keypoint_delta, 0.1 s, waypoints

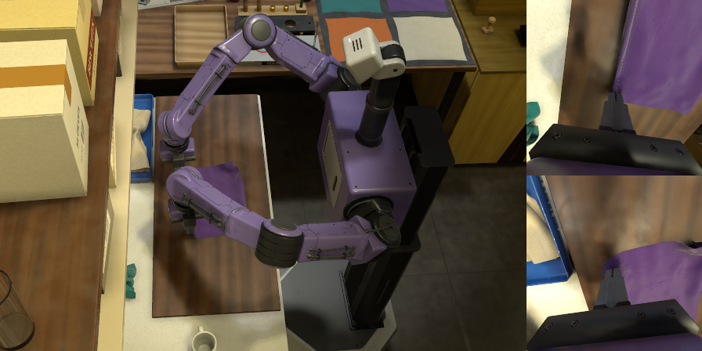R -156 1498 1093, 2 100 0, 99 -2 15, 2. L -116 1498 901, 2 100 1, 98 -2 22, 2. Base. Camera 1540, 5 81 59, 100 -6 0

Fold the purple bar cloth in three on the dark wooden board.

R521458509492500499500501501 L519458509498501500490500497 B500500500
